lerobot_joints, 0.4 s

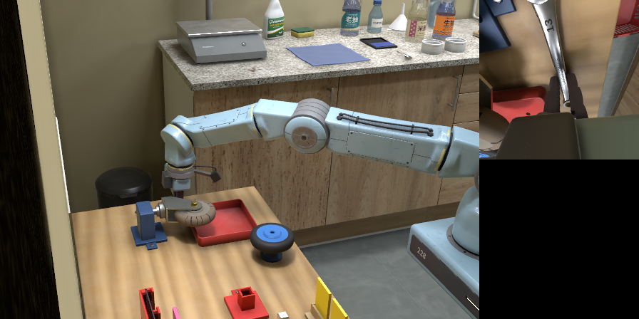R joints 36 80 -8 32 -10 78 -66, 645 -442 20, 7 0 -100, 4 -100 0, 12. Torso joints 546. Base. Camera 904 829 795, -28 -85 -45, -95 31 2
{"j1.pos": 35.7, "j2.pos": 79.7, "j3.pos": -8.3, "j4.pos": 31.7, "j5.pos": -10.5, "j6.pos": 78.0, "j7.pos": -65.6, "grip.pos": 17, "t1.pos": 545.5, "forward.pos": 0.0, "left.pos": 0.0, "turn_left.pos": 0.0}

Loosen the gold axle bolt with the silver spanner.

{"j1.pos": 35.8, "j2.pos": 80.8, "j3.pos": -8.2, "j4.pos": 30.4, "j5.pos": -10.5, "j6.pos": 77.9, "j7.pos": -65.6, "grip.pos": 0, "t1.pos": 545.5, "forward.pos": 0.0, "left.pos": 0.0, "turn_left.pos": 0.0}
